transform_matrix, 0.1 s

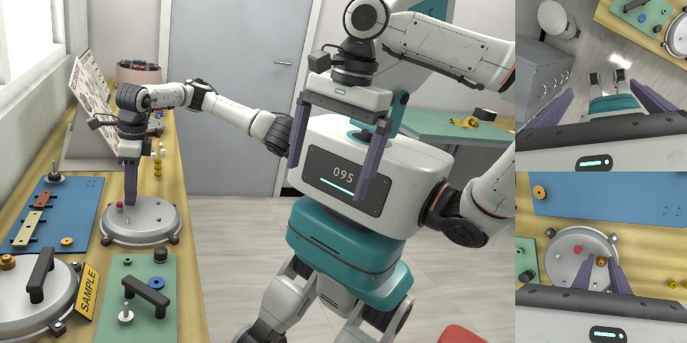R 391 -434 856, 0 0 -100, -61 -79 0, 32. L 303 36 1103, 0 0 -100, 0 -100 0, 128. Base. Camera 839 306 1360, -72 -56 -42, -66 73 16
right matrix: 0.794 -0.608 0.001 0.391 -0.608 -0.794 0.000 -0.434 0.000 0.000 -1.000 0.856; gripper: 0.032
left matrix: 1.000 0.000 0.000 0.303 0.000 -1.000 -0.001 0.036 0.000 0.001 -1.000 1.103; gripper: 0.128
base: 0.000 0.000 0.000

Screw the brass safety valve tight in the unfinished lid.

right matrix: 0.937 -0.349 0.000 0.391 -0.350 -0.937 0.000 -0.434 0.000 0.000 -1.000 0.856; gripper: 0.021
left matrix: 1.000 0.000 0.000 0.303 0.000 -1.000 -0.002 0.036 0.000 0.002 -1.000 1.103
